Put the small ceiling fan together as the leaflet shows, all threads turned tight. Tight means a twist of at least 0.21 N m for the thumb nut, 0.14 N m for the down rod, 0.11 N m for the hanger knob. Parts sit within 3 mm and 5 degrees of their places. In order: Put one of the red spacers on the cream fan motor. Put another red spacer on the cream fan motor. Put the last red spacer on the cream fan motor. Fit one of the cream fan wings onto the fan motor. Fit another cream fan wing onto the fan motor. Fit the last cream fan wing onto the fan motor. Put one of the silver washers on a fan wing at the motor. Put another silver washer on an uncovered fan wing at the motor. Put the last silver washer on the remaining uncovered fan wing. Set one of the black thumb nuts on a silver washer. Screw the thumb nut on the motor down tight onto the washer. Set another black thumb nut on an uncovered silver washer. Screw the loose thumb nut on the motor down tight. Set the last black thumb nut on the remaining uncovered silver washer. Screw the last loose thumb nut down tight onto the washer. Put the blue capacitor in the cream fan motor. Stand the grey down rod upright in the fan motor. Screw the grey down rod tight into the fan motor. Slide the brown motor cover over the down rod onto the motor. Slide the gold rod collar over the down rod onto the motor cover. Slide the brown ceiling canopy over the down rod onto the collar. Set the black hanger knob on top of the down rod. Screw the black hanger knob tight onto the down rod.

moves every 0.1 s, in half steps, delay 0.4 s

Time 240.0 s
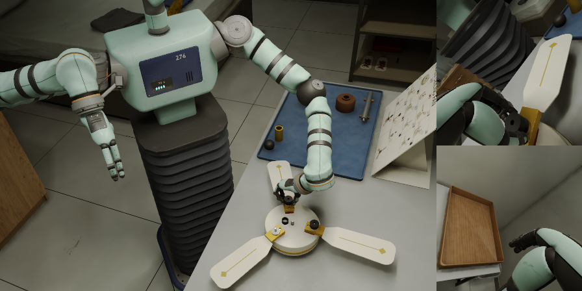C543 R428654407500600500538500408080t513490603i518589604m503590605e350632448 L529762463500600501572501431022t513480605i518444606m503447605e549697511

L500496502500602498500i500506499e497490488
L500496500500604500500t500499500i500502500m500501500e505486495
L500498500500596500500t500501500i500499500m500499500
L500496500500560498500t500503500i500499500m500499500
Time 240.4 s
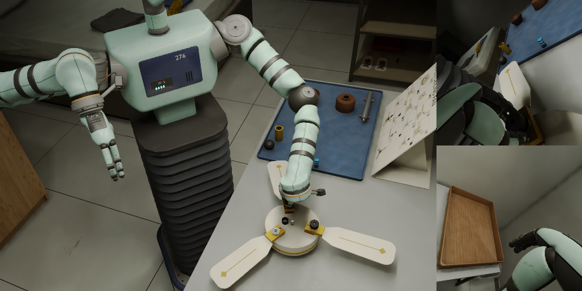C543 R428654407500600500538500408080t513490603i518589604m503590605e350632448 L529762462501600501502501400022t512479604i517443606m503446605e544696504

Lt500503500i500498500m500498500
Lt500504500i500498500m500498500
L500498502500500500500t500506500i500494499m500493500
L500498502t500504500m500492500
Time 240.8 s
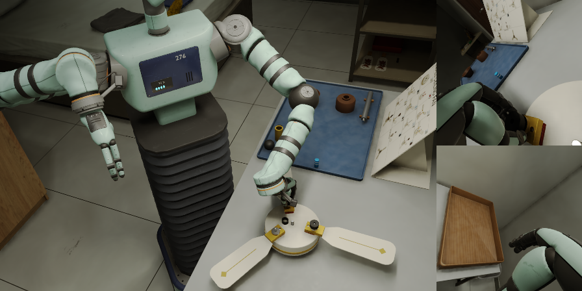C543 R428654407500600500538500408080t513490603i518589604m503590605e350632448 L529762463501600500436501423023t512479604i518442606m503445605e545695505

Lt500502500i500497499m501493500
Lm501498500
L499498504498480500500i500501500
L501496504499436502500m500501500
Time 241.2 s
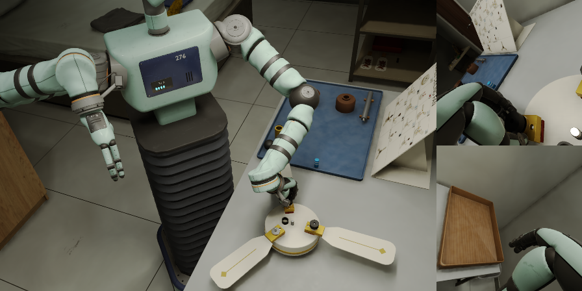C543 R428654407500600500538500408080t513490603i518589604m503590605e350632448 L530762462502600500432501426032t512484604i518438606m503440605e545695505

L500496502499404504500
L500496500499392502500
L500494500500392500500
L500494502500394500500
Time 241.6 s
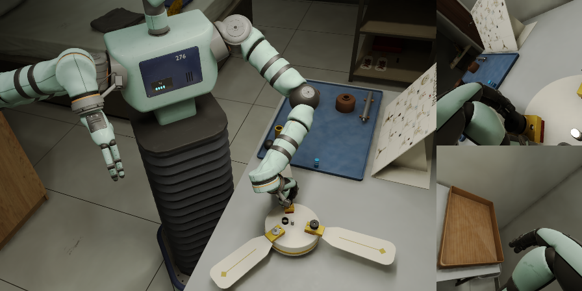C543 R428654407500600500538500408080t513490603i518589604m503590605e350632448 L529763463502600500443501418036t512485604i518436605m504436605e545693504

L501496504498394500500
L501496506498392500500
L501496506499392502500
L501496504499394502500
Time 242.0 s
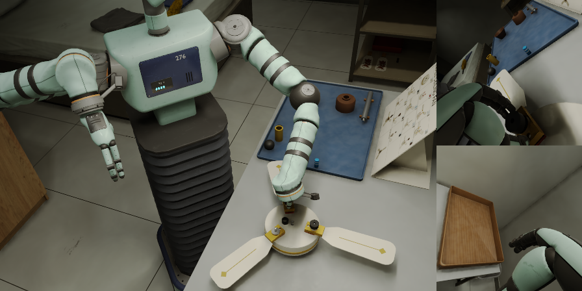C543 R428654406500600500538500408080t513490603i518589604m503590605e350632448 L529762462501600500520500402036t512485604i518437605m504437605e547691504

L501498504498394500500
L500498502498392500500
L500496502498392500500e538492584
L501498504498394500500
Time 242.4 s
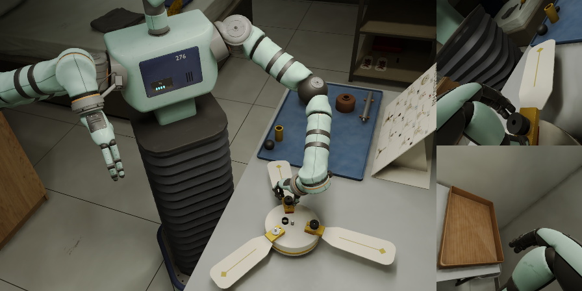C543 R428654407500600500538500408080t513490603i518589604m503590605e350632448 L530762462501600500586500448036t512485604i518437605m504437605e556692517

L499498504498396500500
L499498504498402499500
L497498505498412499500
L495496503496422501500
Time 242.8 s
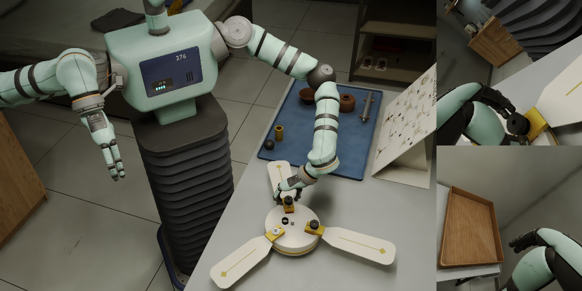C543 R428654407500600500538500408080t513490603i518589604m503590605e350632448 L530762462501600501596499528036t512485604i518437605m504437605e564691534

L492496502499422502500
L494496501498414500500
L498498500498404499500
L502496500498396499500
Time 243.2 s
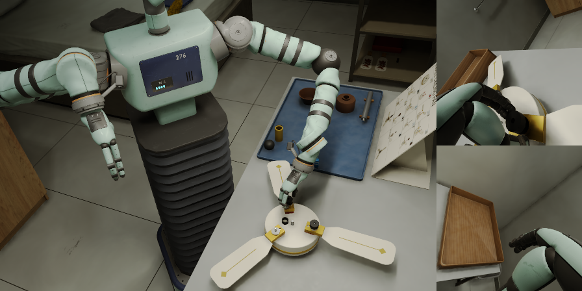C543 R428654407500600500538500408080t513490603i518589604m503590605e350632448 L530762463501600501554498584036t512485604i518437605m504437605e568687543

L502496501498392499500t500496500i500505500m500504500
L500496502500390498500t500495500m500505500
L500498500500390498500i500506500m500505500
L498498500501390498500t500496500i500506500m500505500
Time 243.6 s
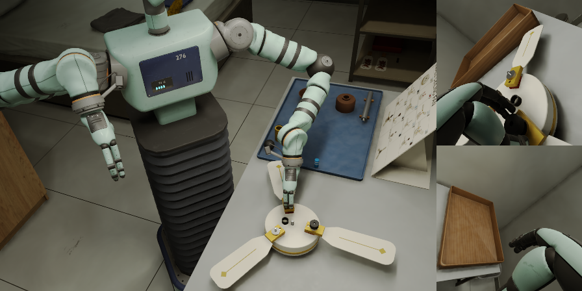C543 R428654407500600500538500408080t513490603i518589604m503590605e350632448 L529762463500600501489499599036t512485604i518437605m504437605e561703549

L497498503501408498500t500496500i500504500m500504500
L497498505501454496500t501499500i500501500m500500499
L497498505501506498500t502490498i500506498m500502499
L499500504501558498500t502482495i499512496m500505498e585450519
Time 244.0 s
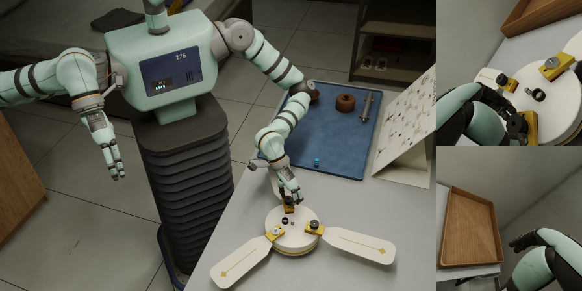C543 R428654407500600500538500408080t513490603i518589604m503590605e351632448 L530762462499600499419500559026t512481604i518442606m504442605e540725543

L501500504502592500500t502478492i499516494m500508497
L503500503502604501500t502479493
L500500502502606501500t502478493i500517495m500508498
L500500502500606500500
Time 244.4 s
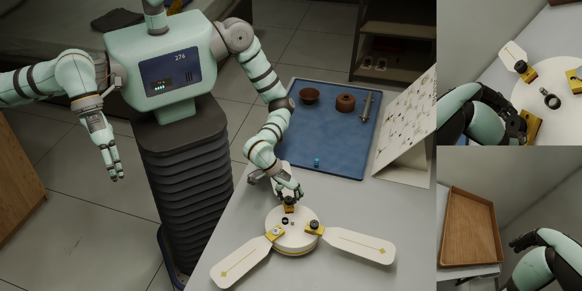C543 R428654406500600500538500408080t513490603i518589604m503590605e350632448 L529762462500600499409500542022t513478604i518444605m504443605e540725543

L499500502500606502500t501479493i499516495m501506499
L499502502502602501500t501482494i499513495m501505498
L499502502500596502500t501486496i499510497m501504499
L500500502500582502500t501489497i499508498m500503499
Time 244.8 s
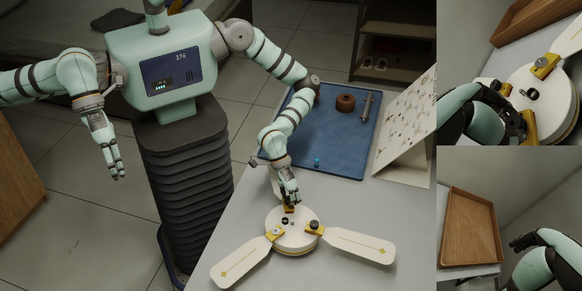C543 R428654407500600500538500408080t513490603i518589604m503590605e350632448 L530762462501600500465500594019t513477604i518445605m503446604e560705549

L502500501500574500500t502489497i499507498m500502499
L502500501502576500500t501490498
L502500500502582500500
L500500500500592502500t499487497i500511497m500504499
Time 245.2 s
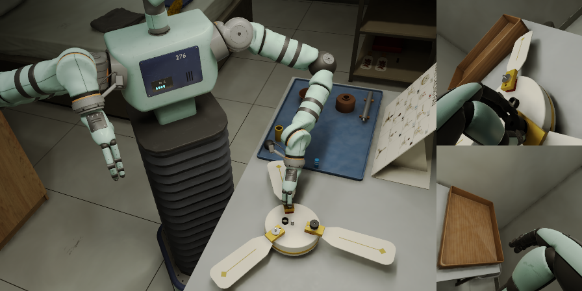C543 R428654407500600500538500408080t513490603i518589604m503590605e351632448 L529762463501600500537500593020t512478604i518446605m504445605e568687543

L500500500500602502500t499484495i499513496
L500500500500606502500t499483495m500505499
L498500500500608502500t500484495
L498500500500606500500t500485496e457504414
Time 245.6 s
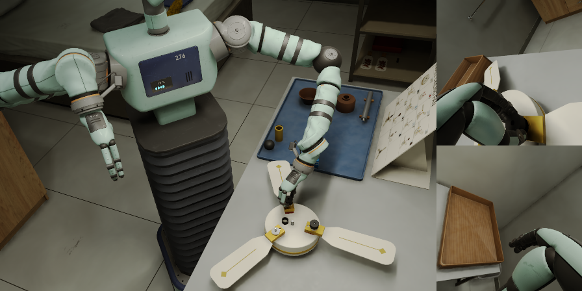C543 R428654407500600500538500408080t513490603i518589604m503590605e350632448 L530762463502600500583498556020t514478604i518445605m503445604e566686535

L498500500502606500500
L498500500502608500500t499486496i500512497m501504499
L496500499500608500500
L496500501500606498500t499487496i500510497m501503499
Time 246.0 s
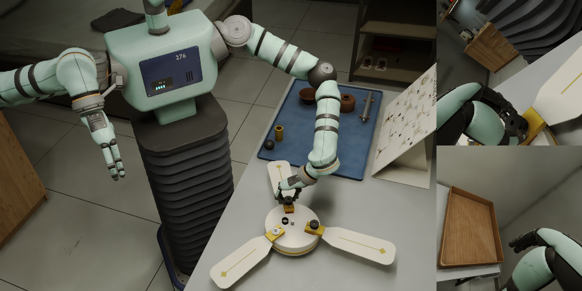C543 R428654407500600500538500408080t513490603i518589604m503590605e351632448 L530762463500600499598500481020t513477604i517445605m503446605e559690519

L496500501500606498500t499488497
L498500500502606500500t499489497i500509497
L496500501502608500500
L496500501500608500500t499487497
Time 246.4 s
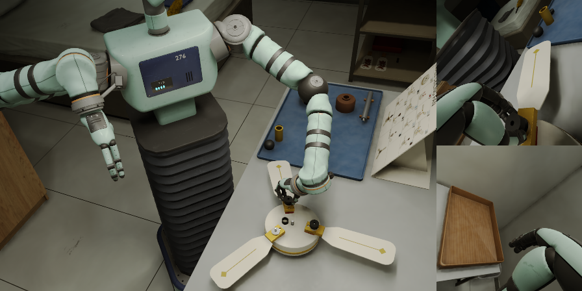C543 R428654407500600500538500408080t513490603i518589604m503590605e350632448 L530762463500600499555500416020t513478604i518445605m504446605e549690506

L496500501500606500500t500486496
L496500501502606500500t500485496i499510497
L497500503502606500500t500490497i499507498m500503499
L497500503500606500500t500497500i500502500m500501500
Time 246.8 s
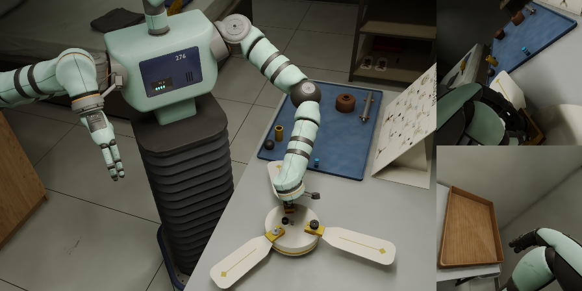C543 R428654407500600500538500408080t513490603i518589604m503590605e350632448 L530762463500600500479500402020t512478604i518445605m504446605e546690503

L497500503500596500500t500501500i500499500m500499500
L497500503500558500500t500502500i500499500m500499500
Lt500502500i500499500m500498500
L498498500500504500500t500503500i500498500m500497500
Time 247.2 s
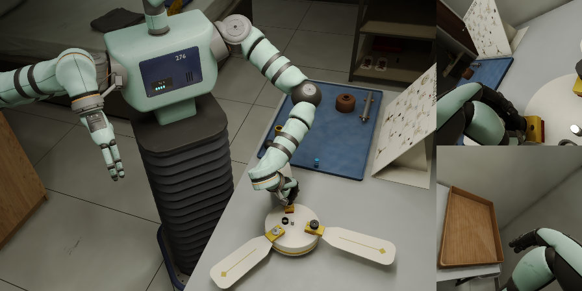C543 R428654407500600500538500408080t513490603i518589604m503590605e350632448 L530762462500600500415500447020t512478604i518445605m504445605e549695509

Lt500505500i500494500m500494500
Lt500504500i500493499m500494500
Li499496500
hold
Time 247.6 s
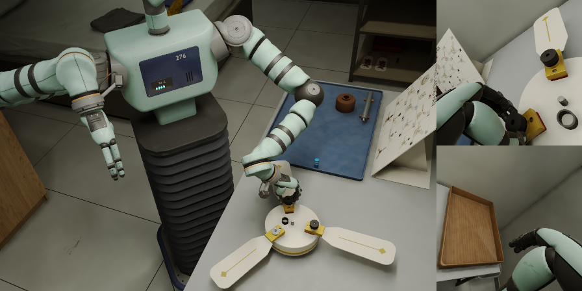C543 R428654407500600500538500408080t513490603i518589604m503590605e350632448 L530762463500600500402500479024t512480604i518443605m504444605e550698514

L500498502500480500500
L500498502500440500500
L500496502500408500500
L500494500500398500500
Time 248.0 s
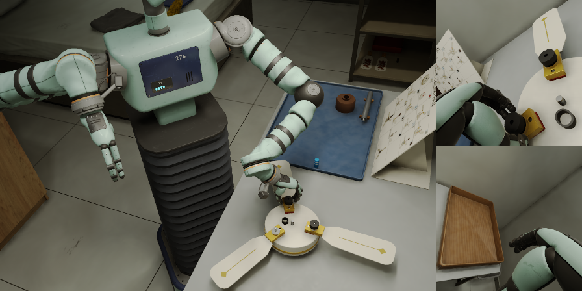C543 R428654407500600500538500408080t513490603i518589604m503590605e350632448 L530762462500600500402500480034t512484604i518436605m504438605e550698514

L500494500500396500500
L499494502500396500500
L501496504500396500500
L501496504498398500500
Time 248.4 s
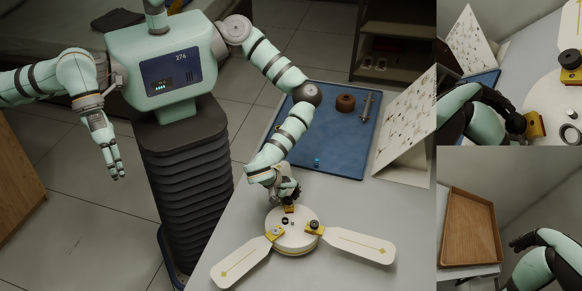C543 R428654407500600500538500408080t513490603i518589604m503590605e350632448 L530762463500600500424500435035t512484604i518437605m504437605e546693505

L501496504499398502500
L501498504499398502500
L500498502498398500500
L500498502500398500500
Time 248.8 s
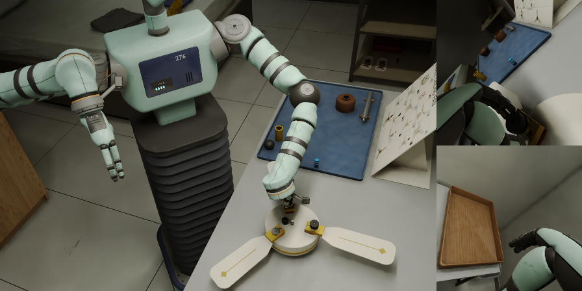C543 R428654407500600500538500408080t513490603i518589604m503590605e350632448 L530762462501600500494500400035t512484604i518437605m504437605e546689502

L501498504500398502500
L501498504498398500500e545502570
L501498504498396500500
L499496504498398500500
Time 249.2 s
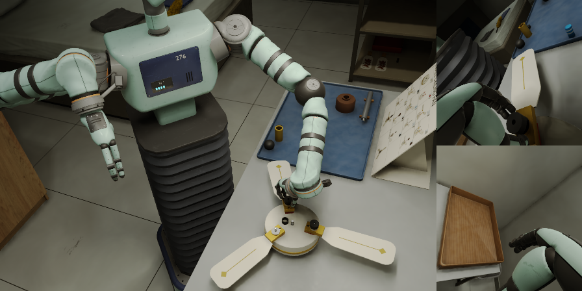C543 R428654407500600500538500408080t513490603i518589604m503590605e350632448 L530762462501600500566499425035t512484604i518437605m504437605e552690510

L499498504498398500500e538486575
L499498504498398500500
L499498504498402499500
L499498502498410499500
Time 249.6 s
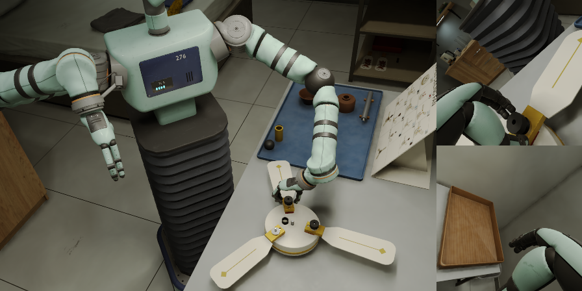C543 R428654407500600500538500408080t513490603i518589604m503590605e350632448 L530762462501600501600499495035t512484604i518437605m504437605e562690526

L497498503496422501500
L495496503496432501500
L493496506498434500500
L497498503500424500500
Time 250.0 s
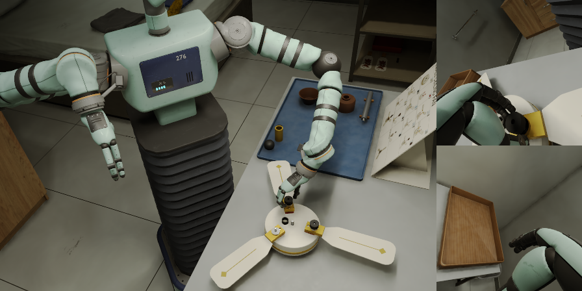C543 R428654407500600500538500408080t513490603i518589604m503590605e350632448 L530762462501600502575498566035t512484604i518437605m504437605e568683537

L500498500500412500500
L502496500498402499500
L500496500498396499500t501496500i500505500m500504500
L500496500498394499500t501495500
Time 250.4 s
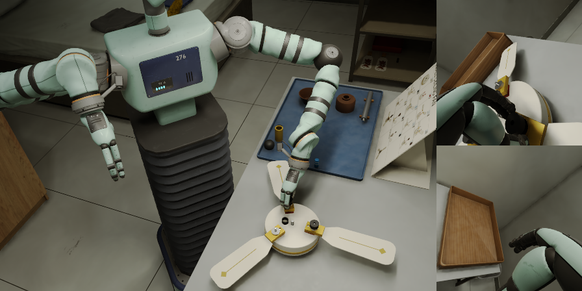C543 R428654407500600500538500408080t513490603i518589604m503590605e350632448 L529762463500600501531499595035t512484604i518437605m504437605e567689544

L500498500499394496500i500506500m500504500
L499498502501394498500t500496500i500505500m500504500
L497498505501412498500t500501500m500504500
L497498505501456498500t500497499i500503499m500501500
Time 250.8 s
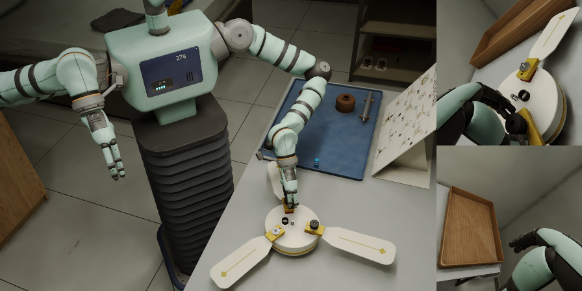C543 R428654407500600500538500408080t513490603i518589604m503590605e351632448 L530762462499600500458499591031t512483604i517439606m504439605e558708546

L499500502501508498500t501487497i500508497m500502499
L499500502501558498500t502479494i500514495m500504498
L499500504500590500500t502478493i499515495m500505498e590414526
L501500504500602502500t502478493i499516495m500507498
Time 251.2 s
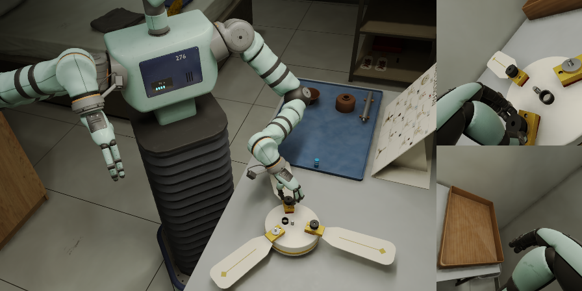C543 R428654407500600500538500408080t513490603i518589604m503590605e351632448 L530762462499600499410500544024t513480604i518444606m504444605e542723540

L500500502502606500500t503479493
L500500502502606500500i500517494
L499500502502604501500t502480493i500516495m500505498
L499500502500598502500t502481494i499514496
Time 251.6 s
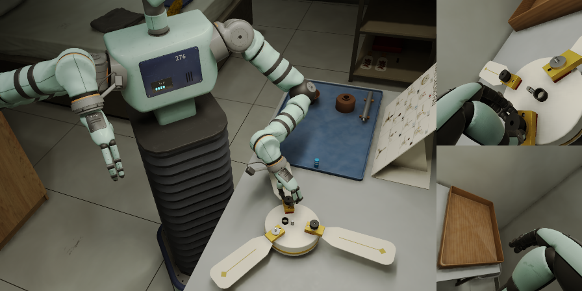C543 R428654407500600500538500408080t513490603i518589604m503590605e350632448 L530762462500600500439501579020t512477604i518444605m503444604e557708545

L499500502500586502500t502483495i499513496m501504499
L500500502500574502500t503484495i499511496m501503499
L502500501500566500500t503486496i500511497
L502500500502566500500t503487496i499510497m500503499e494498473
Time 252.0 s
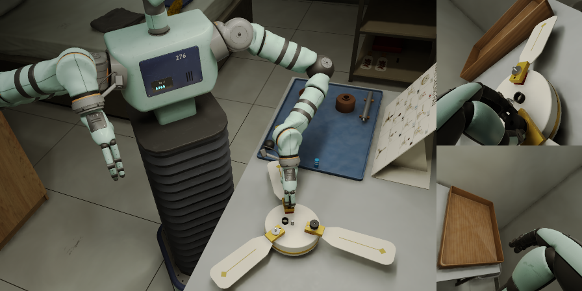C543 R428654407500600500538500408080t513490603i518589604m503590605e351632448 L529762463501600501514499599019t512477604i519445605m503445604e567690545

L500500500502572500500i499511497
L499500502500586502500t500485496i499512496
L498500500500598502500t500483495i499513496m500503499
L498500500500604502500t500482495i499514496m500504499
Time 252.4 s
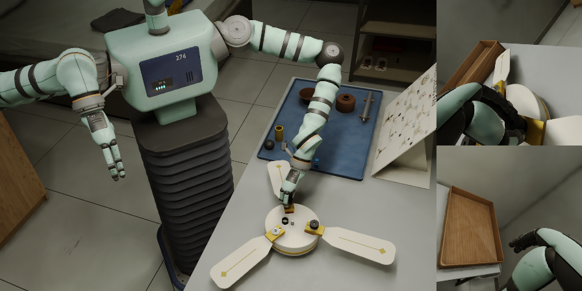C543 R428654407500600500538500408080t513490603i518589604m503590605e350632448 L530762463501600500563499577020t514477604i518444605m504445604e568680536

L498500500500606500500
L498500500500606500500e456508416
L496500501502604500500
L496500501502604500500t500485495i500513496m501503499
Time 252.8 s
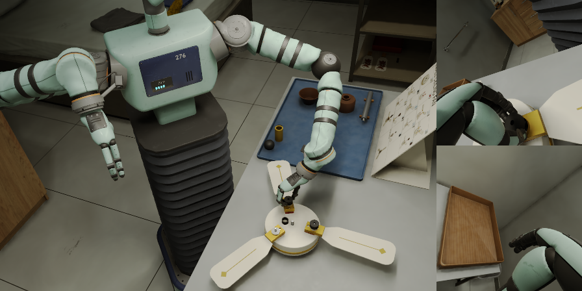C543 R428654407500600500538500408080t513490603i518589604m503590605e350632448 L530762463501600500598499522020t514477604i518444605m503445604e563687527

L498500500500606500500
L498500500500606500500t500486496i500511497m501502500
L496500501502606500500
L496500501502606500500m500502499e468496467
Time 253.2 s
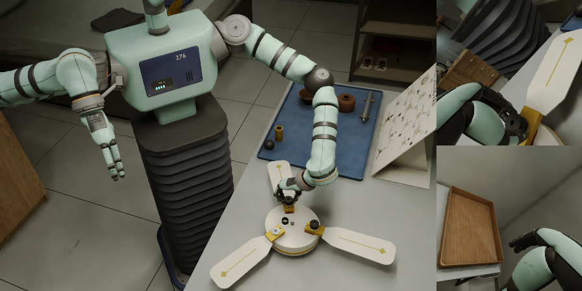C543 R428654407500600500538500408080t513490603i518589604m503590605e350632448 L530762463500600500584499446019t513477604i517445605m503446604e554689511

L498500500500606500500t500487496
L499500502500606500500e489498488
L499500502500606500500
L499500502502606500500t500485496i499512496m500503499
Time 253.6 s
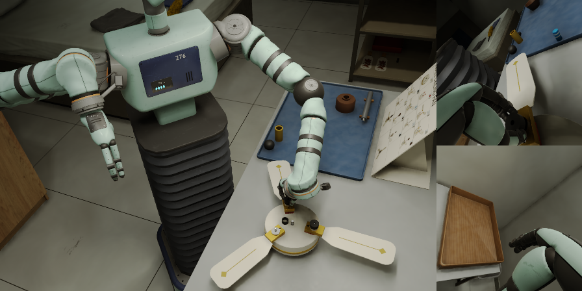C543 R428654407500600500538500408080t513490603i518589604m503590605e350632448 L530762462500600500521500402020t513477604i518445605m504445605e546688502

L499500502502604500500t500487497i499510497
L499500502500604500500t500495499i500504499m500501500
L499500502500600500500t500501500i500499500m500499500
L497500503500566500500i500499500m500498500
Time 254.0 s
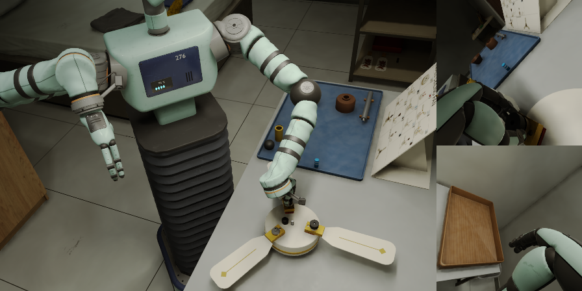C543 R428654407500600500538500408080t513490603i518589604m503590605e350632448 L530762462500600500445500417020t513477604i518445605m504445604e546689502

L499500502500526500500t500502500i500498500m500498500
Lt500502500i500498500m500497500
Lt500505500i500494500m500495500
Lt500505500
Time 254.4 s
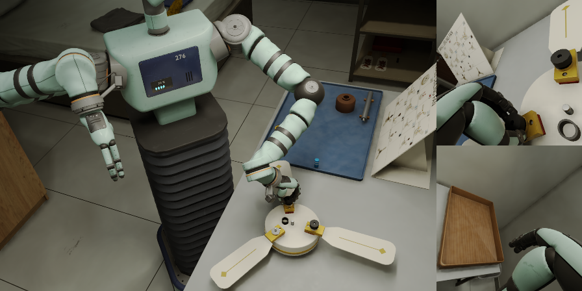C543 R428654407500600500538500408080t513490603i518589604m503590605e350632448 L530762462500600500403500474022t513479604i518443605m503444605e551693510

Lm500496501
L499496504i500499500
L499498506
L501498504
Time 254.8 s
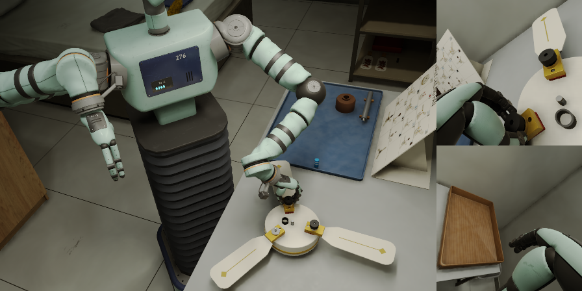C543 R428654406500600500538500408080t513490603i518589604m503590605e350632448 L530763462500600500402500480029t513482604i518439606m503440604e551693511

hold
hold
hold
L499496502500454500500
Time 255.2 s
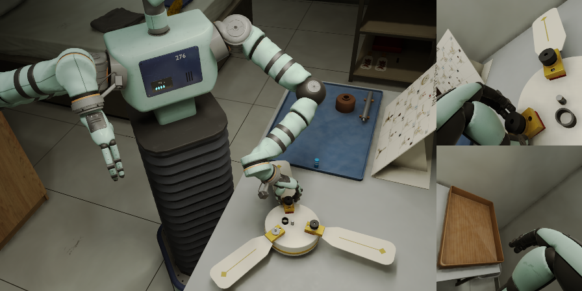C543 R428654407500600500538500408080t513490603i518589604m503590605e350632448 L530763463500600500402500480035t513484604i518437606m503437605e551693511

L499496504500410500500
L499496502500396500500
L500494500500394500500
L500494500500392500500
L500496502498394500500
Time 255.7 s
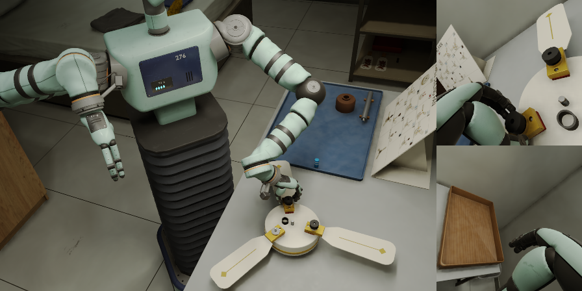C543 R428654407500600500538500408080t513490603i518589604m503590605e350632448 L530763463500600500410500457035t513485604i518437606m503437605e548691506

L501496504498396500500
L501496504500394502500
L501496504500394502500
L501496504498396500500
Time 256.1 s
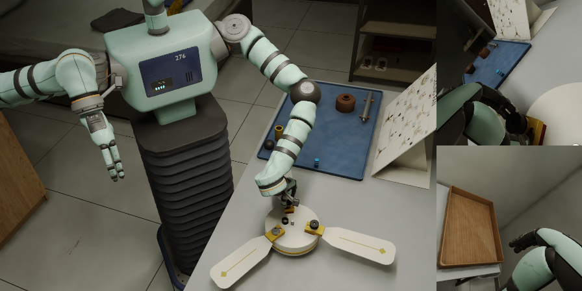C543 R428654406500600500538500408080t513490603i518589604m503590605e350632448 L530762462501600500469500405035t513485604i518437606m503437605e545687501

L500498502498394500500
L501498504498394500500
L501498504498396500500e549498567
L501498504499396502500t500498501i500504500m500503500
